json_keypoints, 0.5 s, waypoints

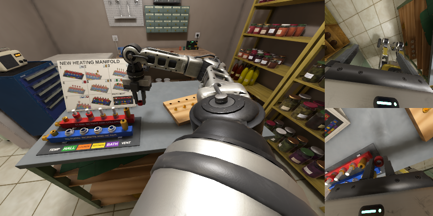R 373 -401 132, 0 0 -100, -94 -34 0, 26. L 305 264 318, 0 0 -100, 0 -100 0, 110. Base. Head -62 38. Camera 81 -76 428, 37 -69 -62, -88 -47 0
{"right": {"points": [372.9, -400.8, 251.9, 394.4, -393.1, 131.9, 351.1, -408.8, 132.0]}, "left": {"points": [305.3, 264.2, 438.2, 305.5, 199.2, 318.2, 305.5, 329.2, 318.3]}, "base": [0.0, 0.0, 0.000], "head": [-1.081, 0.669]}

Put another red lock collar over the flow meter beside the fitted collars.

{"right": {"points": [471.1, -329.9, 258.9, 488.3, -324.0, 138.9, 454.3, -336.4, 138.9]}, "left": {"points": [305.4, 264.3, 438.2, 305.4, 199.3, 318.2, 305.4, 329.3, 318.2]}}
